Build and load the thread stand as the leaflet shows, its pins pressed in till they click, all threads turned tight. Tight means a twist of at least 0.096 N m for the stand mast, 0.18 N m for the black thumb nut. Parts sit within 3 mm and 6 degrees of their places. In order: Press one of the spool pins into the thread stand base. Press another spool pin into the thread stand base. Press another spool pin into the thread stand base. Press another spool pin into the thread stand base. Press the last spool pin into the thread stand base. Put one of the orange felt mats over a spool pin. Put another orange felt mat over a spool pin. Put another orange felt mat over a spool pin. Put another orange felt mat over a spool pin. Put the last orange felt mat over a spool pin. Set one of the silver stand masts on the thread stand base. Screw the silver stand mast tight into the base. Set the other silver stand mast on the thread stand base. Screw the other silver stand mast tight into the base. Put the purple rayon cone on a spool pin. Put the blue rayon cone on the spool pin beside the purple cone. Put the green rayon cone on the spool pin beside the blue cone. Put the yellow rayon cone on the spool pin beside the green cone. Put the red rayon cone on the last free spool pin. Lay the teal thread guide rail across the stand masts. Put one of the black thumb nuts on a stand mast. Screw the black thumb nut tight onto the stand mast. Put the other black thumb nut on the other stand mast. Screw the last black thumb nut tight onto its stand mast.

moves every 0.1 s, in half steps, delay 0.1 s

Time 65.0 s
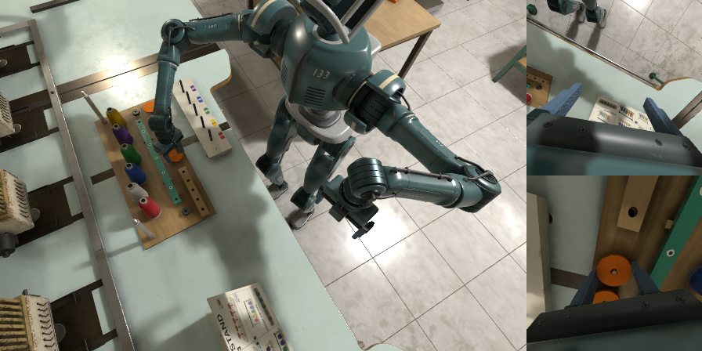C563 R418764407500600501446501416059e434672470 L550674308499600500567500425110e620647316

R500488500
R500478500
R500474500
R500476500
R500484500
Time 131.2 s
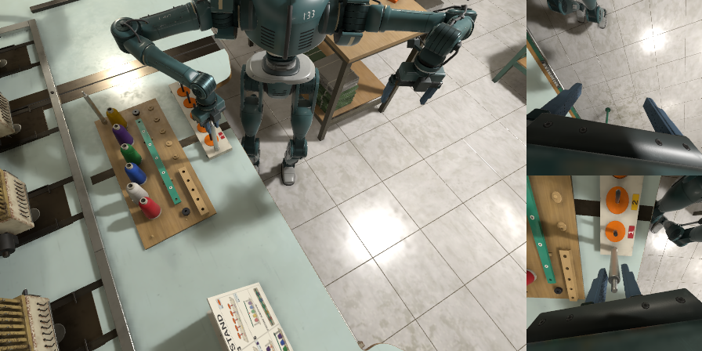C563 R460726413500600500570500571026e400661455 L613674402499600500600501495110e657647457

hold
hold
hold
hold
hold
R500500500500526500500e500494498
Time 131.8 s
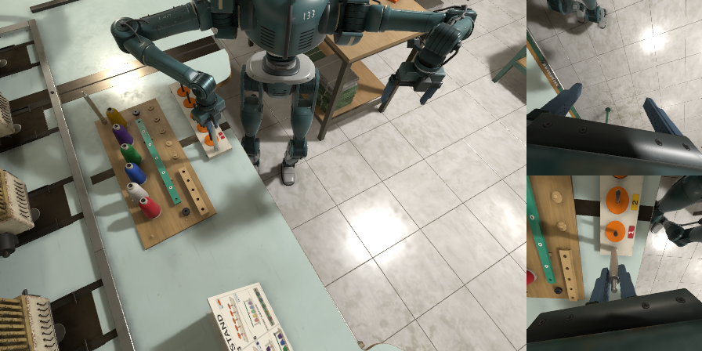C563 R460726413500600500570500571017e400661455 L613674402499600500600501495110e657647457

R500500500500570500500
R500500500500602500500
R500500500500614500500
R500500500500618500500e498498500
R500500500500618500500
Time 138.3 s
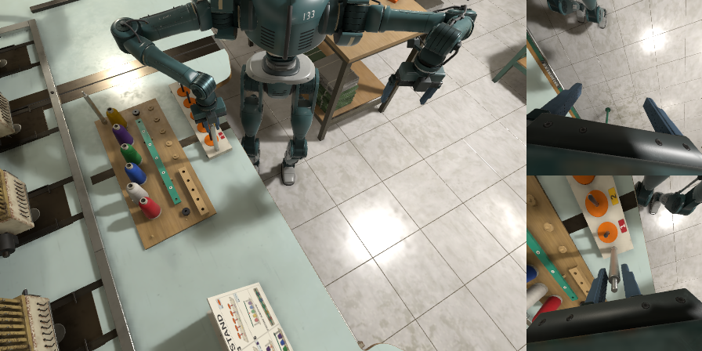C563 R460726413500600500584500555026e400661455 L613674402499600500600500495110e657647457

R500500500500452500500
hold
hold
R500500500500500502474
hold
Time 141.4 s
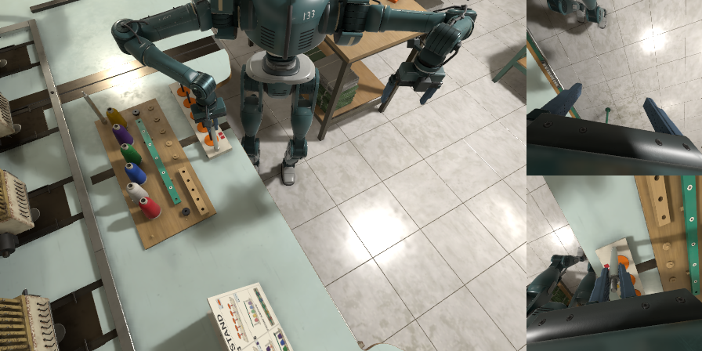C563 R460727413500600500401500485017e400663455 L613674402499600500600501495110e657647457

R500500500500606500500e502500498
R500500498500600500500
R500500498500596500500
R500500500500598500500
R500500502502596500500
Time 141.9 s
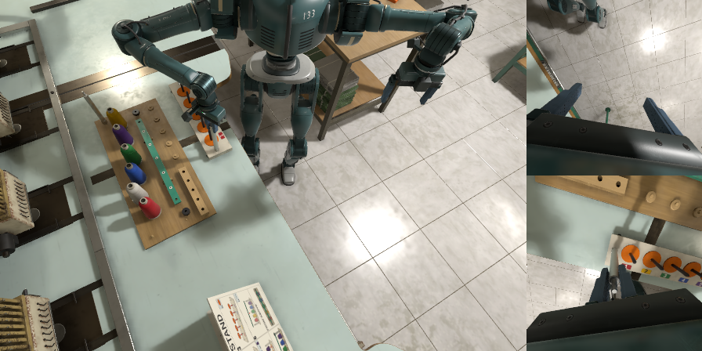C563 R460727413499600500427499568017e400664455 L613674402499600500600500495110e657647457

R500500500500596500500e498494500
R500500500500576500500
R500500500500540500500
R500500500
R500500500500504500500
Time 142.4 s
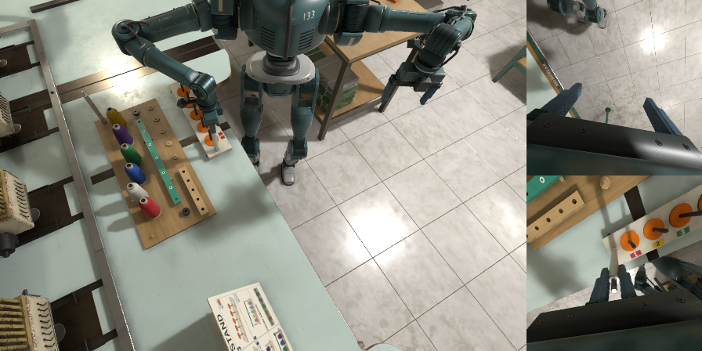C563 R460727413499600500476500597017e400663455 L613674402499600500600500495110e657648456

hold
hold
R500500500500502500513
hold
hold
hold
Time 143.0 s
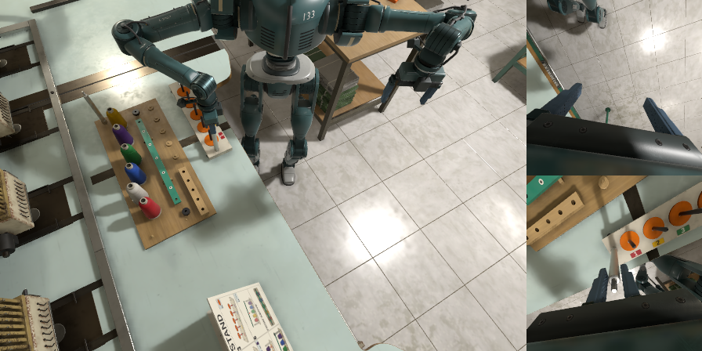C563 R460727413499600500478500597030e400663455 L613674402499600500600500495110e657648456

R500492500
R500478500
R498454500
R498432500
R488424505500494500504
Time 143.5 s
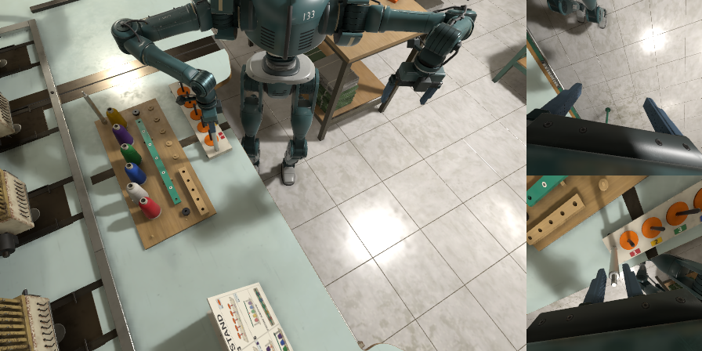C563 R460722413499600500478500598030e400662456 L613674402499600500600500495110e657648456

R473430510500486500500
R455450513502478500500
R443474517502468500500
R435492520500462500500
R431500522500460500500
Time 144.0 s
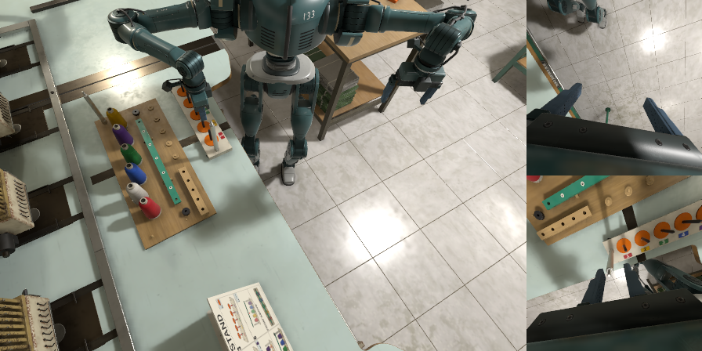C563 R452707415500600501464499593034e396658464 L613674402499600500600501495110e657648457

R429502522500462502500
R429504522500462502500
R429504522500460500500
R427502522500460500500
R427502522500460500500
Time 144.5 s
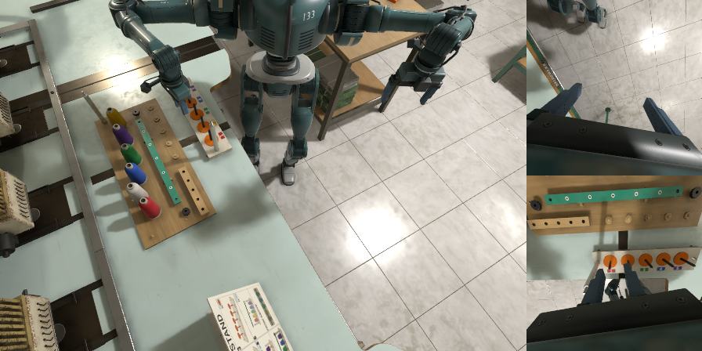C563 R432708422500600501431499573034e393660486 L613674402499600500600501495110e657648457

R427504522500460500500
R429504522500460500500
R429502522500460502500
R429502522500460502500
R429502522500460500500
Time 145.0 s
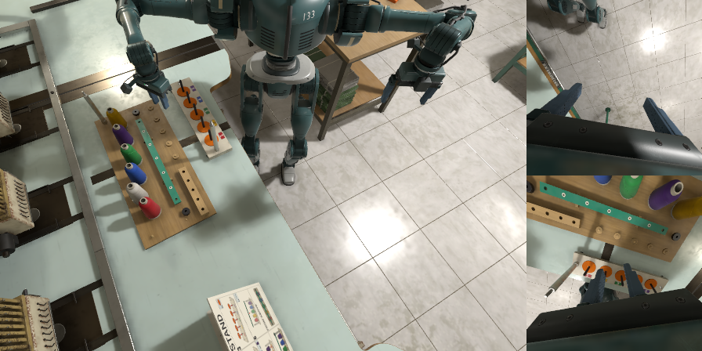C563 R413708427499600501410499544034e394660499 L613674402499600500600501495110e657648457

R429504522500460500500e506508536 Le500498500
R427504522500460502500
R429502522500462502500
R429502522500462500500
R429502522500460500500
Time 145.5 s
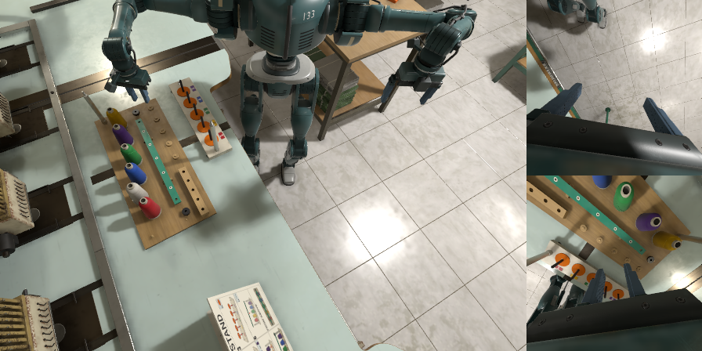C563 R394709433499600501401499511034e395661507 L613674402499600500600501495110e657647457

R427504522500460500500
R427504522500460502500
R429502522500460502500
R429502522500460500500e502504504
R429504522500460500500e502504500
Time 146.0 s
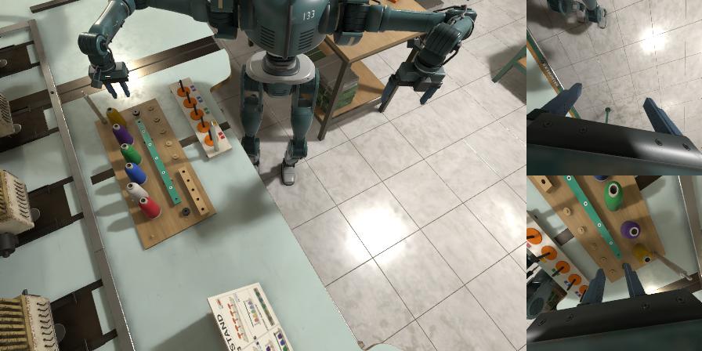C563 R376710439499600501403499476034e396661510 L613674402499600500600501495110e657648457

R429504522500460500500e500504496
R429502522500460502500e498500492
R427502522500460502500
R427502522500460500500
R429504522500460500500
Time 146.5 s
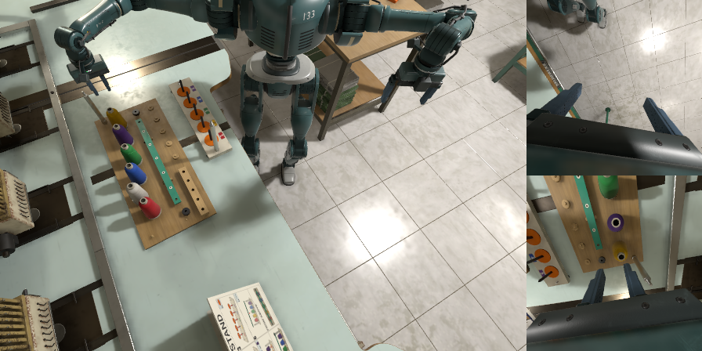C563 R357711445500600501417500444034e395661507 L613674402499600499600501495110e657647457

R429506522500460502500
R433510522500464502500
R441512519500468502500
R453514515500474500500
R467514510500480500500
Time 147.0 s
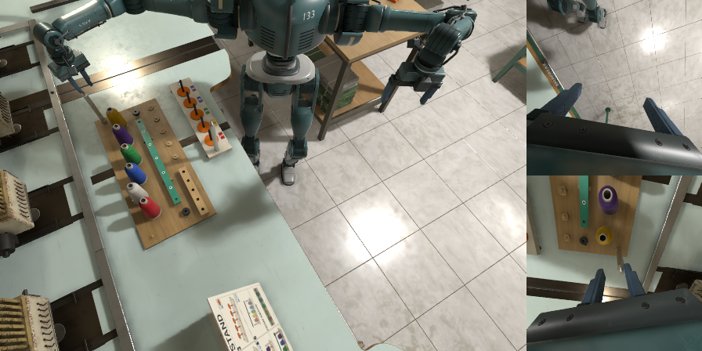C563 R340713450500600501439500421034e394660501 L613674402499600500600501495110e657647457

R480510505500488502500
hold
hold
hold
hold
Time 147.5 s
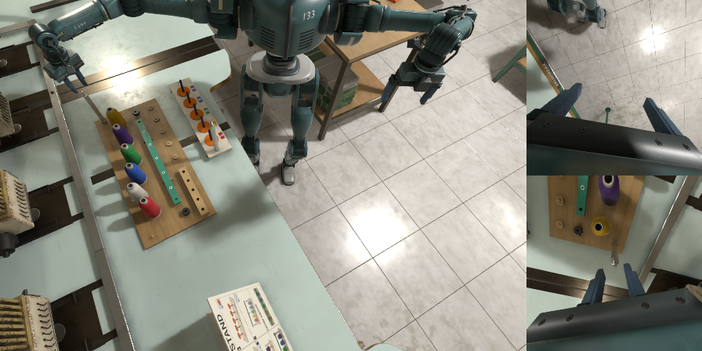C563 R337714451499600501445500416034e394660499 L613674402499600500600501495110e657647457

hold
R500500498
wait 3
R500514500
R500528500502500498500
R500538500
R498540498
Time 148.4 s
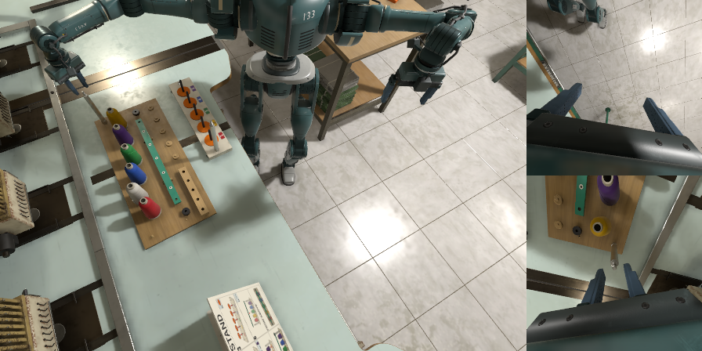C563 R337718451500600502445501416034e393660498 L613674402499600500600501495110e657647457

R500542500
R500542500
R500538502
R500530500
R500516500
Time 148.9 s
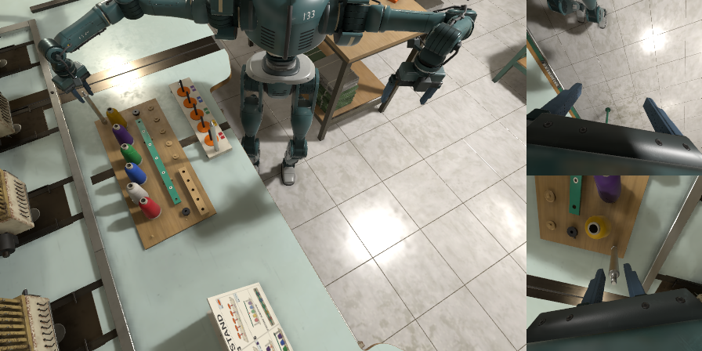C563 R336728451500600502445502416034e393661497 L613674402499600500600501495110e657647457

hold
R500500500
R500500500500500500466
hold
hold
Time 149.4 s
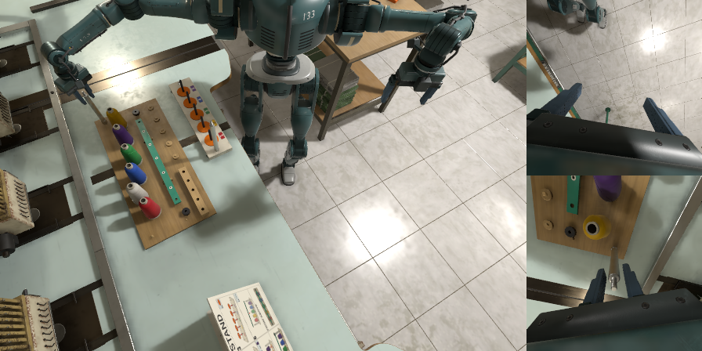C563 R336730451500600502445501416021e393661496 L613674402499600500600500495110e657647457

hold
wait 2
R500498500
R500488500
R502472500
R502452500
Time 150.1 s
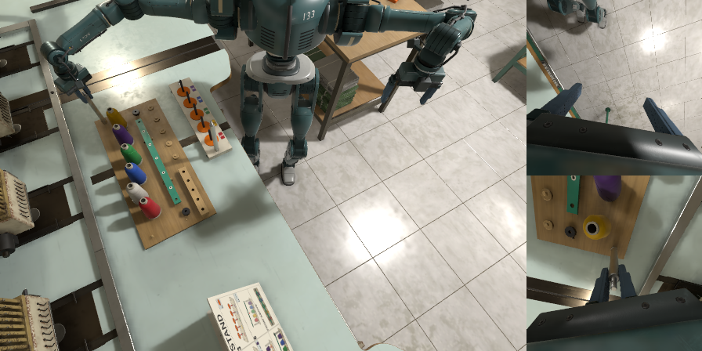C563 R336728451500600502445502416017e393661497 L613674402500600500600500495110e657647457

R500434500
R500420500e498502506
R500412500e500502504
R502416498e500500498
R502430498e499498490
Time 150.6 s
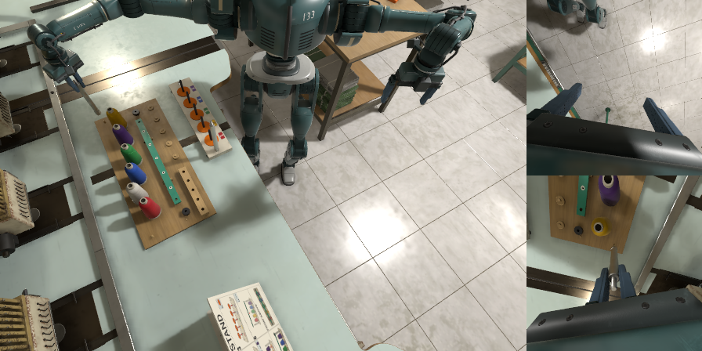C563 R337709451500600502445501417017e393660498 L613673402500600500600500495110e657647457

R500450500
R500466500
R500484500
hold
R500500500
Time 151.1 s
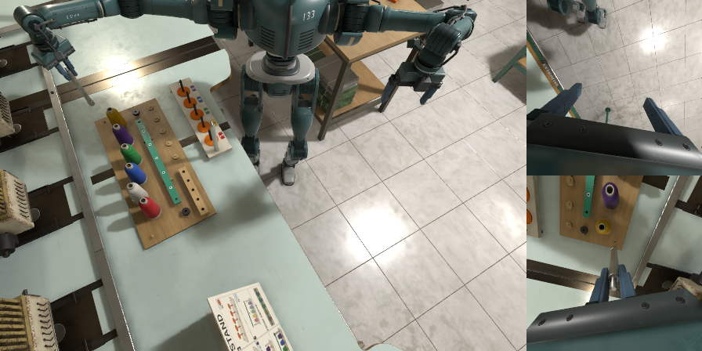C563 R337700450500600502445502417017e393660496 L613674402499600500600500495110e657647457

hold
B501501499
B504503494
B509508485
B517515474
B524521463
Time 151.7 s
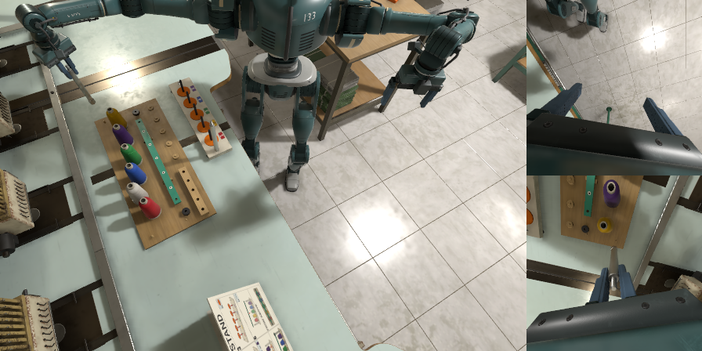C563 R338700455500600502442501419017e396660498 L612673396500600499600500491110e658647448

B530525453
B535529445
B538532440
B541534436
B542534434
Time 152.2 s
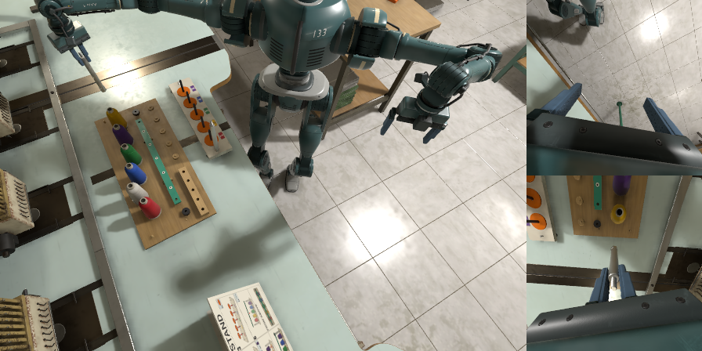C563 R345700471500600502428501430017e408660503 L605674365499600500596500474110e660647414

B542534435
B540533437
B538531441
B533527448
B528523456
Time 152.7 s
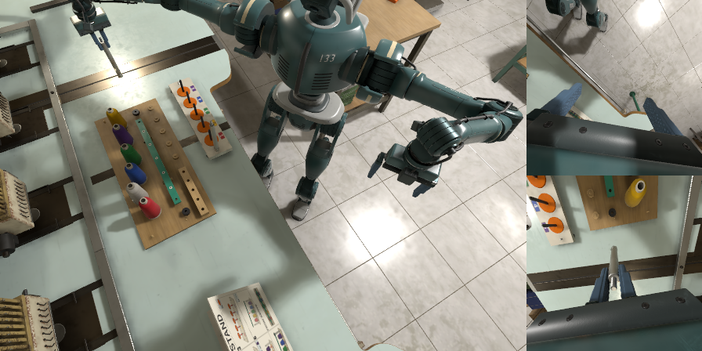C563 R360700491501600502414501450017e431660507 L587674326499600500587501451110e650647355

B522518466
B515513476
B507507488
hold
hold
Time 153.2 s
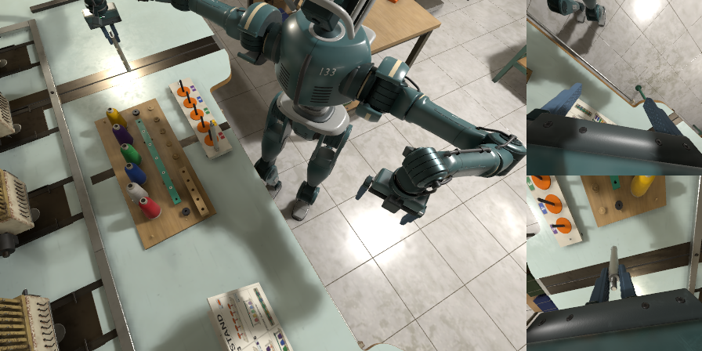C563 R366700497501600502410501456017e437660508 L579674314499600500583501445110e644647339

hold
hold
hold
hold
hold
R514504501500496500500
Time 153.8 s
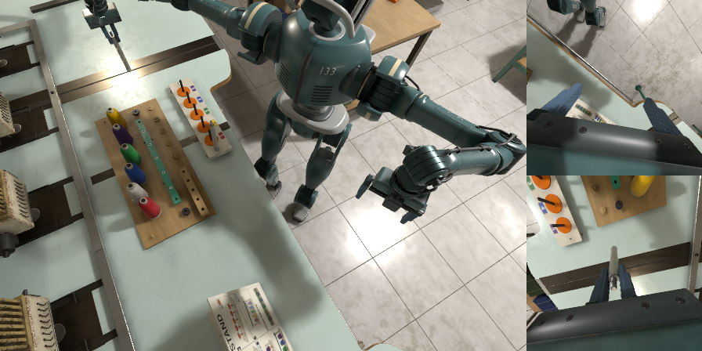C563 R366700497501600502410501456017e437660508 L579674315499600500583500445110e645647340

R534510504500488500500
R559516509500480500500
R579524512500474500500
R595532515498470500500
R605538514498466498500e592520567
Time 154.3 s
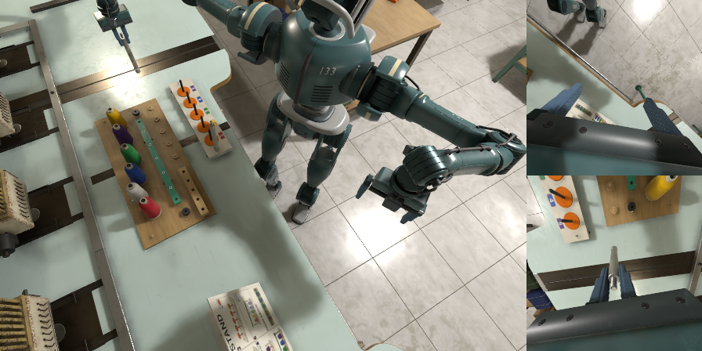C563 R376703499500600502416501445017e447661518 L579674315499600500583500445110e645647340

R609540514500464498500
R607542512500466498500
R597542513500468500500
R583538511498472500500
R561528509498480498500e557514519
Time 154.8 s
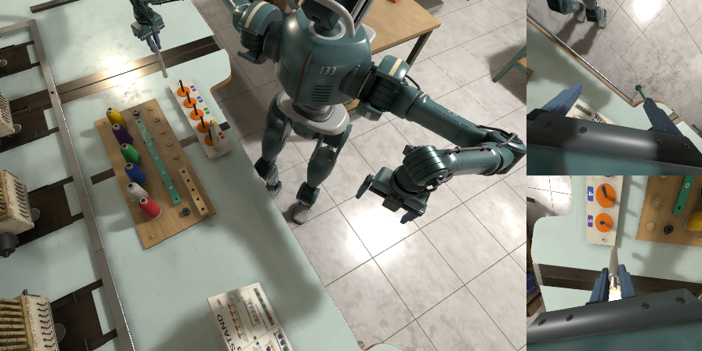C563 R405715502499600501439501421017e474665534 L579674315499600500583500445110e645647340

R540518506500488498500
R518510503
R506502502500498500500
hold
hold
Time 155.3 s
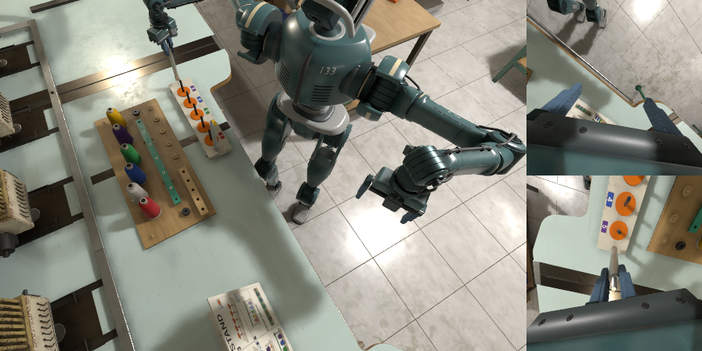C563 R412718503500600501445501416017e479666536 L579674315499600500583500445110e645647340

hold
hold
hold
R500498502
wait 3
R500510500
R498520498502500500500
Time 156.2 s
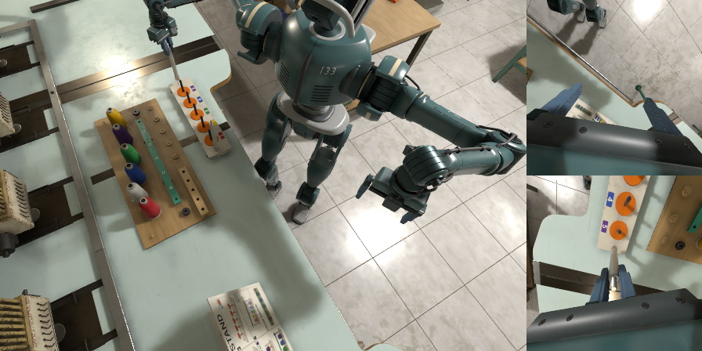C563 R412719504500600501445501416017e479666536 L579674315499600500583500445110e645647340

R498522498
R500516500
R500512500
R500512500
R500508500
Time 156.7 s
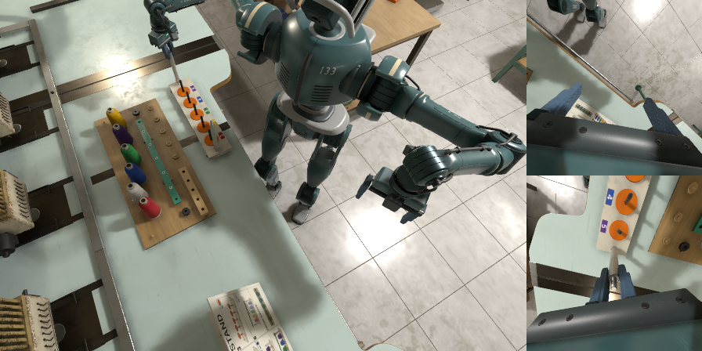C563 R412723503500600501445501416017e479667536 L579674315499600500583501445110e645647340

hold
hold
R500504500
R500510500500508500500
R500508500500546500500e498512498
R500502500500588500500e498512498
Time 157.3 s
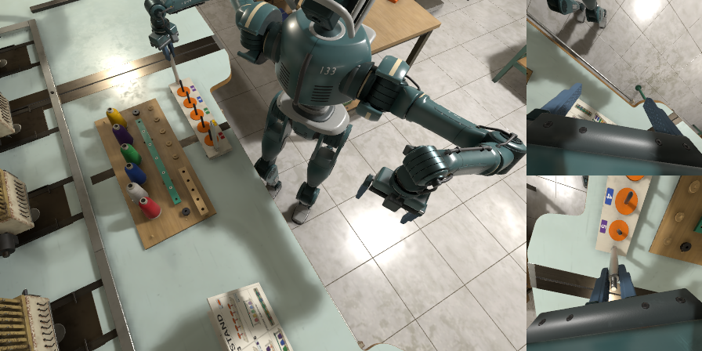C563 R412725504500600501441501419017e479668536 L579674315499600500583500445110e645647340

R500500500500610500500e498512498
R500500500500614500500e498510498
R500500500500616500500e500514498
R500500500500616500500
R498500498500618500500e498510498
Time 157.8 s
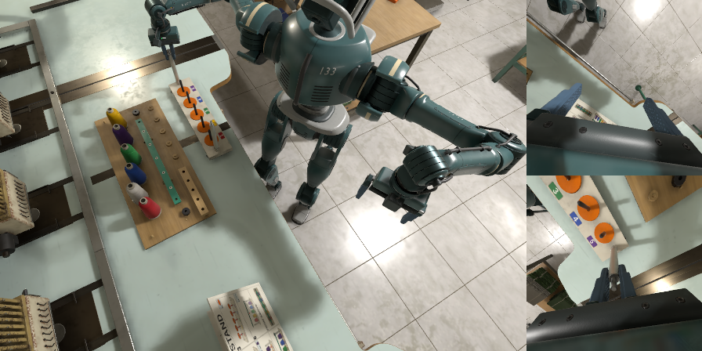C563 R412725504501600501400501504017e479670535 L579673315499600500583501445110e645647340

R498500498500616500500e500516498
R496500500500616500500
R496500500500616500500e500512498
R496500500500618502500
R496500500500616502500e498516496
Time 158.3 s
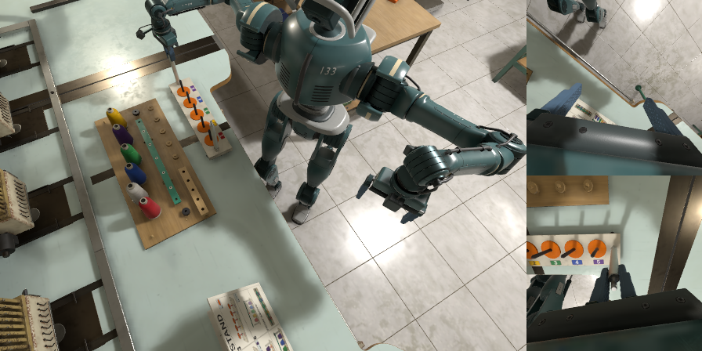C563 R413725503501600501452500588017e479673535 L579674315499600500583501445110e645647340

R494500500500616502500e500520496
R494500502500618502500e498506498
R494500502500618502500e498486502
R494500502500616502500
R494500504500616502500e498504498
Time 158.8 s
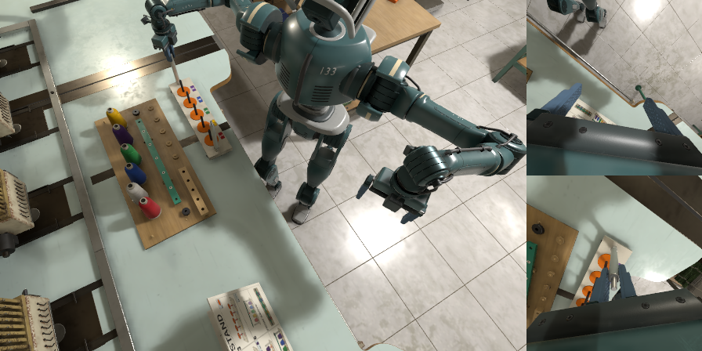C563 R413725503501600500551499586017e479674535 L579674315499600500583501445110e645648340

R494500504500618502500e500518496
R494500504502618502500e500502500
R496500504502616502500
R496500506502616502500
R496500506502616502500
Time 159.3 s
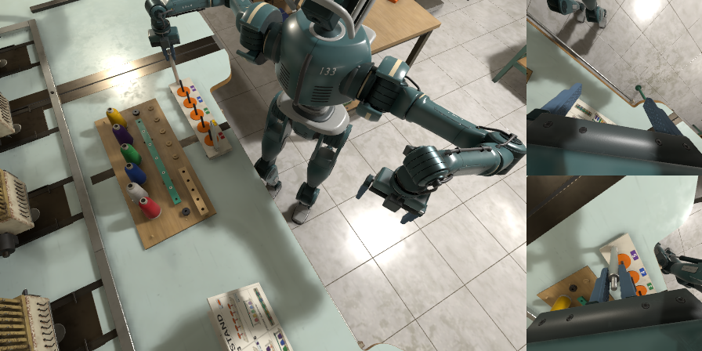C563 R412725503501600500599499511017e479675535 L579674315499600500583501445110e644648340

R498500506502616502500e500508498
R498500506502610502500
R498500506502572502500
hold
hold
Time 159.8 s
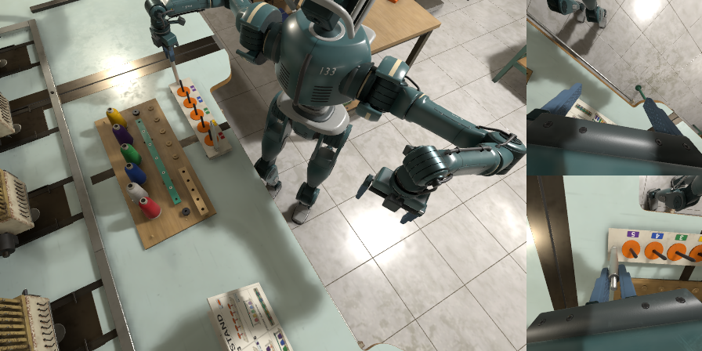C563 R412726503500600500569500428017e479676534 L579674315499600500583501445110e644648340

hold
R500502506502500500510
R500502504502500500509
R500500502
hold
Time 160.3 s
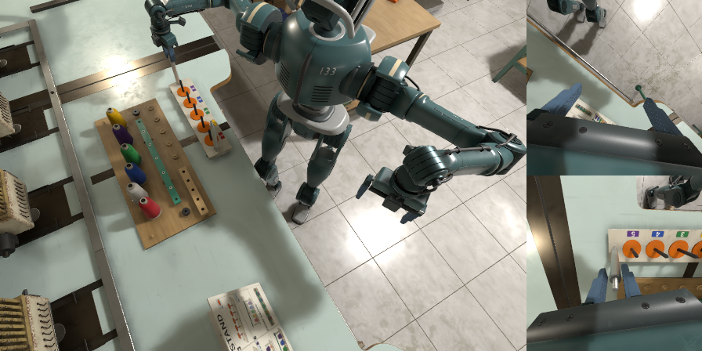C563 R412726503501600501568500426026e479676534 L579674315499600500583500445110e644648340

R500500500500474502500e504504500
R500500500500430500500
R500500500500398500500e500490502
R500500500500386500500
R500500500500384500500e500490502
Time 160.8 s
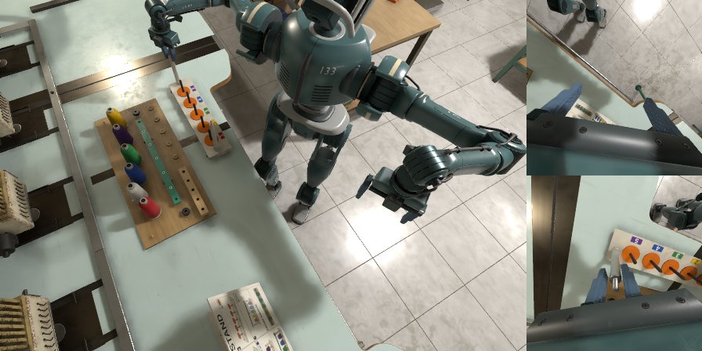C563 R412726503500600501595500469026e479674535 L579674315499600500583500445110e645648340

R500500500500382500500
R500500500500382500500e500488502
R500500500500382500500
R500500500500384500500e498492500
R500500500500384500500
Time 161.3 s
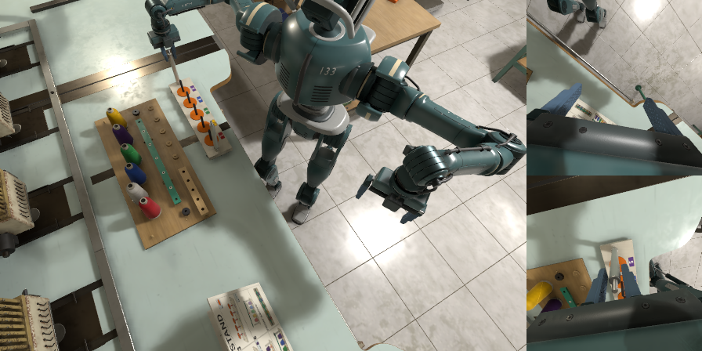C563 R412726503500600501574499567026e479671535 L579674315499600500583500445110e644647340

R500500500500384500500e498492500
R500500500500382500500
R500500500500382500500e498494500
R500500500500384500500
R500500500500384500500e498492500
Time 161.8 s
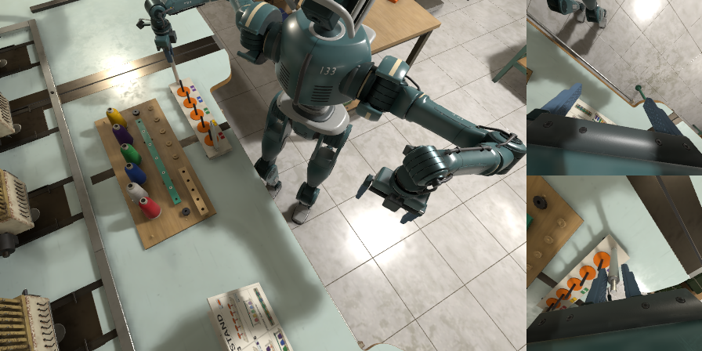C563 R412726504501600501490499600026e478668536 L579674315499600500583500445110e645647340

R500500500500384500500
R500500500500382500500e498492500
R500500500500382500500
R500500500500382500500e500496500
R500500500500384500500
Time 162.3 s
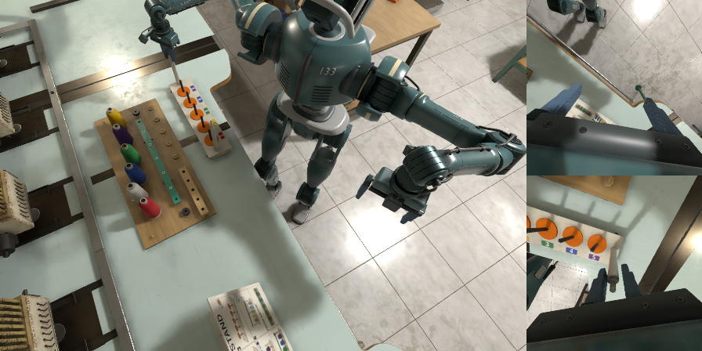C563 R412726504501600501405500532026e478665536 L579674315499600500583500445110e644647340

R500502500500384500500e500498500
R500500500500384500500
R500500500500384500500e500498500
R500500500500382500500
R500500500500382500500e500498500
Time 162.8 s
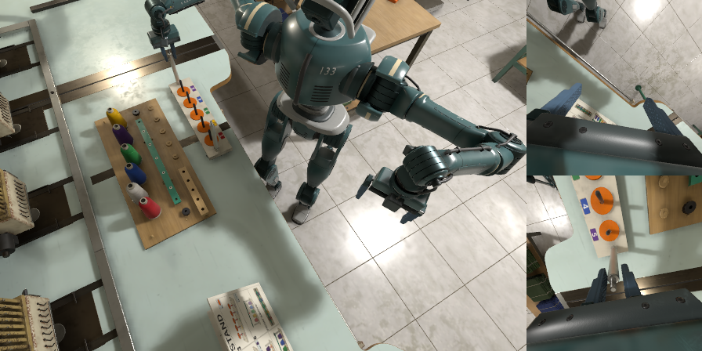C563 R412726503500600501424501435026e478664536 L579674315499600500583501445110e645647340

R500500500500382500500
R500500500500384500500e500496500
R500500500502384500500
R500500500502408500500e500500500
R502500500500452500500
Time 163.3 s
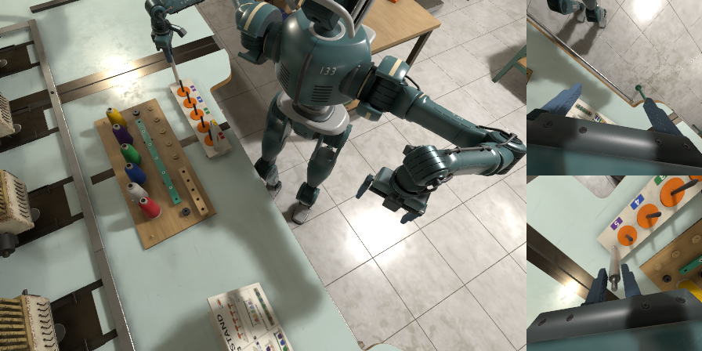C563 R412726504500600501516501401026e478662536 L579674315499600500583500445110e645647340

hold
hold
R500500500500500500474
hold
hold
